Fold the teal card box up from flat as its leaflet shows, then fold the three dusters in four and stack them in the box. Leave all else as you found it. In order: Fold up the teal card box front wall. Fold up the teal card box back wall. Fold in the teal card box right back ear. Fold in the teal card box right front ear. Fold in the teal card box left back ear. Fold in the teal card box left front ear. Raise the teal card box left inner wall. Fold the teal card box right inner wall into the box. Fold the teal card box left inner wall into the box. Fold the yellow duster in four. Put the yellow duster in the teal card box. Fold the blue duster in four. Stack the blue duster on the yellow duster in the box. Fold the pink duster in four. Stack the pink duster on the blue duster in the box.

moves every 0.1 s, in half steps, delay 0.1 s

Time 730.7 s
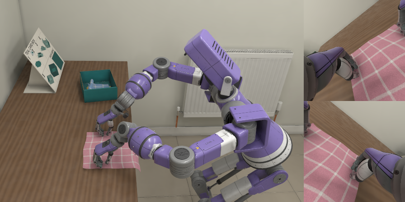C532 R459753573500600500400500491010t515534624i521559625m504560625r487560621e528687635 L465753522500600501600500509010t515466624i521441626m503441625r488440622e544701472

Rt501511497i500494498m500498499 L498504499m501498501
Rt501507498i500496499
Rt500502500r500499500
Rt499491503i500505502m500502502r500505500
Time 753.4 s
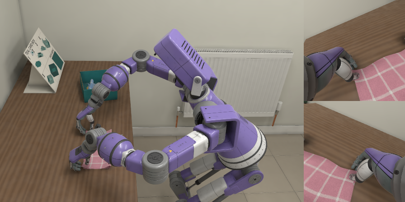C532 R436751574513597478401511491018t515530624i521563625m504563626r488564621e501680642 L441751516509597525599489509018t515469624i521437625m504437625r487437622e520697458

R481496498507498530500 L482498497488500529500
R481494498510500527500 L483496500485500524500
R487486498510500517500 L487486500486500515500
R497480498508500506500 L496480502491500506500
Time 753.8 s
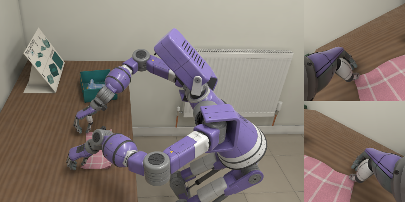C532 R432750574495598483401494491018t515530624i521563625m504563626r488564621e501680642 L437749515492598515599506509018t515469624i521437625m504437625r487437622e521697458

R500472497506500502500 L499472502493500500500
R501468496507500500500 L500466503493500500500
R500470497507500500500 L498468503
R500474497 L500474503496500499500
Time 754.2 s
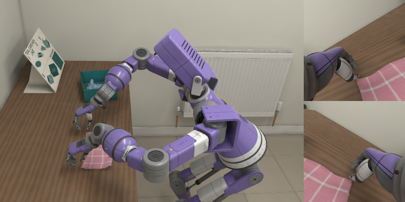C532 R432743573494599488401493490018t515530624i521563625m504563626r488564621e501676641 L437743515492599511599508509018t515469624i521437625m504437625r487437622e520694459

R501486498 L502486501
hold
hold
hold
R500496500502494501500t500495500i500506500m500506500r500506500e503488500 L502498501500506500500t500507500i500494500m500493500r500493500
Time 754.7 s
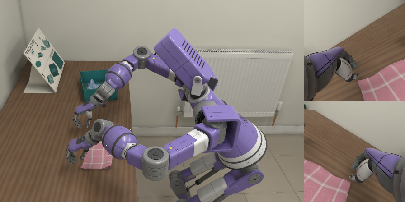C532 R432742573494599489401493490018t515530624i521563625m504563626r488564621e501675641 L437741516492599510599507509018t515469624i521437625m504437625r487437622e519693459

R500492500503486500500t500489500i500512500m500511500r500510500e503488500 L505494504498514499500t500512500i500488500m500488500r501491499
R501490498504478498500t500484500i500516500m500514500r500511500 L509490504496522499500t500516500i500484500m500486500r501486500e506488492
R501488498506472499500m500511500r500511500 L515488506496528499500m500489500r500489500e511486488
R502486497504468501500 L517486508496532499500r500492500
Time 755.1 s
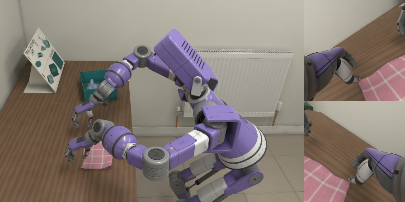C532 R432740573496599490402494479044t515517624i521577625m504576626r487575622e502673641 L439740516494599508600507497045t515483624i521423625m504424625r488425622e520691458

R503488492504468501500 L518488509494532498500
R503492492506468499500 L517490510494532498500
R503490492506468499500r500501500 L516490509497532498500
R506490492506468499500 L517492510497532498500
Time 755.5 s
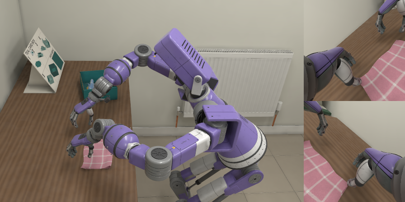C532 R433738572497600493409495459052t515513624i521580625m504580626r487580622e502673642 L442738518496600506597505476052t515487624i521420625m504420625r488419622e522690456

R507492490506468499500 L519494512496532499500
R504492491506468499500 L518494513494532498500
R506494489506468499500 L518496513495532496500
R506498489506468499500 L519496514495532496500
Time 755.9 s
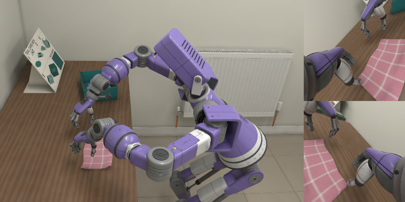C532 R434736570499600497421497439052t515513624i521580625m504580626r487581622e502674642 L446736520498600503589503454052t515487624i521420625m504420625r488419622e522690456

R507498490504468498500 L519498514496532499500e500494500
R508500489503466500500 L521498516497532500500
R508500489502466501500 L524500515498532499500
R508502489500468500500 L526502515500532497500
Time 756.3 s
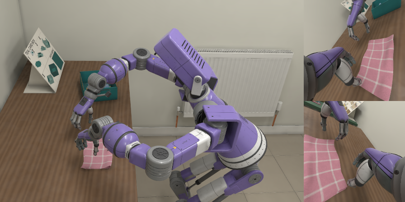C532 R436735567500600500440500420052t515513624i521580625m504580626r487581622e500679640 L451736524499600500574500433052t515487624i521420625m504420625r488419622e522689456

R510502487500468500500e493512490 L526502515501532498500
R512504487500468500500 L527504518500534500500
R514502485500468500500 L527502518500534500500
R513502482500468500500 L527502520500532500500
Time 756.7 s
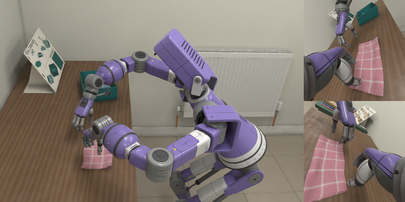C532 R438736565500600500458500409052t515513624i521580625m504580626r487581622e499681639 L455736526500600500558500419052t515487624i521420625m504420625r488419622e522691456

R512506481500468500500 L527506520501532498500
R513506480500468500500 L526506522501532498500e494504508
R512506477500466500500 L522506524500532500500
R511506476500468500500 L518506526500532500500
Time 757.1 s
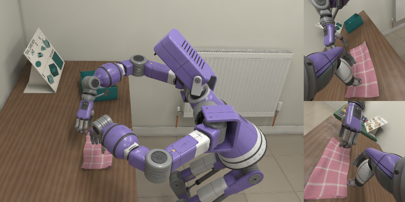C532 R441737561500600500481500402052t515513624i521580625m504580626r487581622e497685635 L461737531500600500537500407052t515487624i521420625m504420625r488419622e521693457

R512510471501468498500 L517512528498532499500
R511516468501474498500 L512514531500526500500
R510522460500482500500 L510522540500518500500
R509536454500490500500 L504536548500512500500
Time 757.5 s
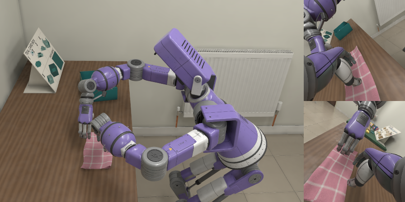C532 R443739555500600500503500400052t515513624i521580625m504580626r487581622e494688627 L465739537500600500516500401052t515487624i521420625m504420625r488419622e518695461

R508546453500494500500e490518463 L500546550500508500500
R506546465500496500500 L500544537e484516525
R503534480 L500534520
R502516491 L500516510
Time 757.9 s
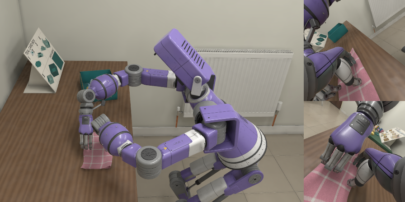C532 R445748546500600500509500400052t515513624i521580625m504580626r487581622e492693619 L465748546500600500509500400052t515487624i521420625m504420625r488419622e513699468

R500506497
hold
hold
R502504501 L500506500
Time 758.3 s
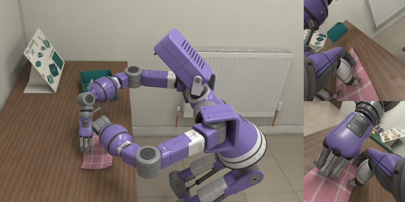C532 R445749545500600500509500400052t515513624i521580625m504580626r487581622e492693619 L465749547500600500510500400052t515487624i521420625m504420625r488419622e513700468

R502510501 L500510500
R500514500 L500514500
R498512499 L500512500
hold
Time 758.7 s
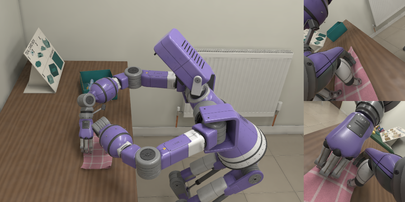C532 R445752545500600500509500400052t515513624i521580625m504580626r487581622e492695619 L465752547500600500510500400052t515487624i521420625m504420625r488419622e513701468

hold
hold
R499502502 L500502500
R499504502 L500506500
R500508500 L500508500
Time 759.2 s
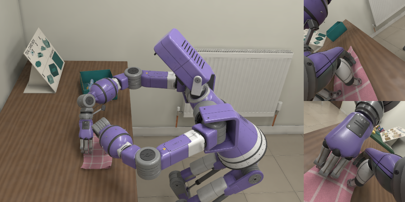C532 R445752545500600500509500400052t515513624i521580625m504580626r487581622e492695619 L465753547500600500510500400052t515487624i521420625m504420625r488419622e513702468

R500508500 L500508500
R502510501 L498510499
Rm500501500
Rt500501500 Li500500501
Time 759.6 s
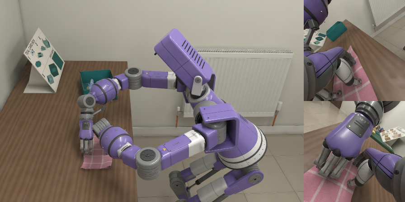C532 R445753545500600500509500400052t515513624i521580625m504580625r487581622e492696619 L465753547500600500510500400052t515487624i521420625m504420625r488419622e513702468

Lm499499501
hold
Rt501501500
R500510500
Li500499500
Lt499499501
hold
Lm500498500
Lt499499500
Rt501506500i500495500m500496500r500495500 Lt500495500i500505500m500505500r500505500
Rt500505500 Lm500505500
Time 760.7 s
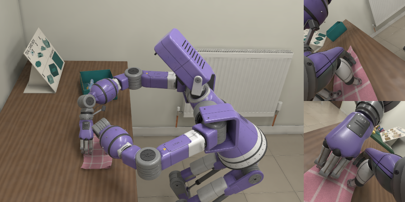C532 R445753545499600500509500400052t515513624i521580625m504580625r487581622e492696619 L465753547500600500510500400052t515487625i521420626m504420625r488419622e513702468

Ri500495500m500496500r500495500 Li500505500m500505500r500505500
Rt500505500i500495500m500496500r500495500 L500510497t500495499i500506500m500505500r500505500
Ri500495500m500496500r500495500 Li500506500m500505500r500505500
Ri500495500m500496500r500495500 Lt500495500i500506500m500505500r500505500
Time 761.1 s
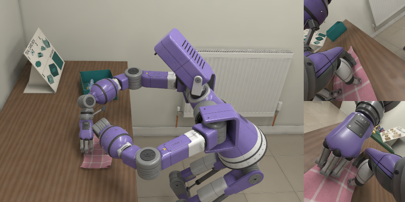C532 R445753545500600500509500400044t515516624i521575625m504575625r487574622e492696619 L465753547500600500510500400043t515483625i521425626m504426625r488426622e513702468

Rt500505500i500495500m500496501r500495500 Lt500496500i500506500m500505500r500505500
Ri500495500m500496501r500495500 Lt500495500i500507500m500505500r500505500
Rt501505500i500495500m500496500r500495500 Lt500495500i500507500m500505500r500505500
Rt501505500i500495500m500495500r500495500 Lt500495500i500507500m500505500r500505500
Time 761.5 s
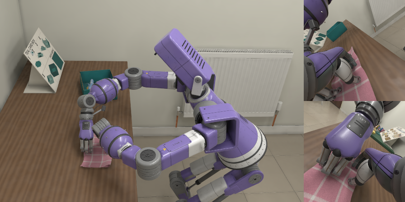C532 R445753545500600500509500400037t514518624i521570625m504571625r487568622e492695619 L465753548500600501510501400034t515479625i521430626m504431625r488432622e514702468

Rt500506500i500495500m500495500r500495500 L500510497t500495500i500507500m500505500r500505500
Rt500506500i500494500m500495500r500495500 Lt500494500i500508500m500506500r500505500
Rt500506500i500494500m500495500r500495500 Lt500494500i500508499m500506500r500505500
Rt500507500i500494500m500495500r500495500 Lt500494500i500509499m500506500r500505500
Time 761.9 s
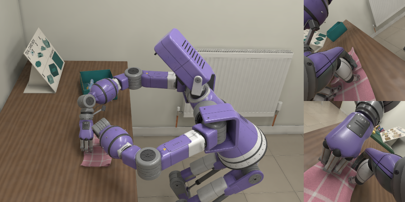C532 R445753545500600500509500400026t515522625i521564626m504564625r487561622e492695619 L465753548500600501510501400020t515473625i521438626m504438626r488439622e514702468

Rt500507500i500494500m500495500r500495500 Lt500494499i500508499m500506499r500505500
Rt500507499i500494499m500495500r500495500 Lt500494500m500506500r500505500
Rt500508499i500493499m500495500r500495500 Lt500494500i500506500m500506500r500505500
R500510500i500494500m500495500r500495500 Lt500494500i500501500m500506500r500505500
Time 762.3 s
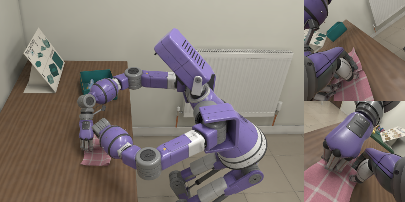C532 R445753545500600500509500400015t515527625i521557626m504558625r487554622e492695619 L465753548500600501510501400009t515469625i521445626m504444626r488446622e513702468

Rt500502500i500495500m500495500r500495500 Lt501491497i500505498m500504498r500506500
Ri500493499m500495500r500495500 Lt502477492i499513495m501508496r500505500
Ri500493499m500494500 Lt504466486i499519492m501512495
Rm500497499 Lt505463483i499519490m501512494
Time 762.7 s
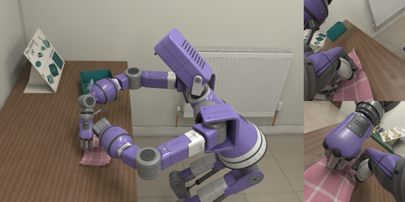C532 R445752545500600500509500400009t515528625i521552626m504553626r487548622e492695619 L465752548499600501510501400003t514466625i520451625m504446626r488451622e513702468

Rt501516496i499492497m500496498 Li499518491
Rt502529490i498487494m500493496
Rt504538484i497482491m501491495 Lt505466484r501507497
Rm501491495
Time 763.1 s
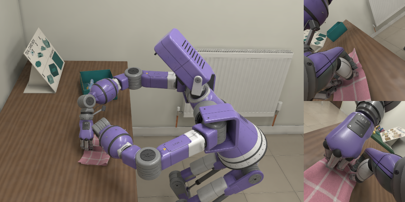C532 R445753545500600500509500400003t515531625i521546624m504551625r487547622e492695619 L465752548499600501510501400000t515464624i521449626m505448626r487450623e513702468

Rt504536485i498484492
Rt503535485m501490495
Rt503535485i497482491
Ri497481490m500489495
